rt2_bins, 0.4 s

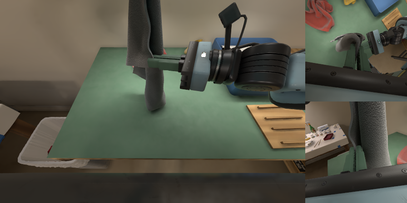R 451 -3 233, 32 94 -14, 95 -32 0, 3. L 479 35 412, 24 -46 -85, -75 -65 13, 6. Base. Head 0 55. Camera 215 0 401, 57 0 -82, 0 -100 0

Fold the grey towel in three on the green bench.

0 128 127 128 126 128 129 255 128 128 128 128 128 127 242 128 128 128 128 128
